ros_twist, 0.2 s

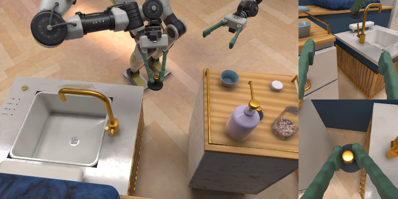R 507 -332 468, 58 -38 -72, -48 -87 7, 17. L 485 47 433, 15 -99 -7, -98 -14 -14, 124. Camera 943 -703 1191, -44 34 -83, 62 78 -1

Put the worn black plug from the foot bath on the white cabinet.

right_twist: {linear: {x: 0.157, y: 0.162, z: 0.080}, angular: {x: -0.01, y: -0.01, z: 0.29}}
right_gripper: {position: 0.001}
left_twist: {linear: {x: 0.000, y: 0.000, z: 0.000}, angular: {x: 0.00, y: 0.00, z: 0.00}}
left_gripper: {position: 0.124}
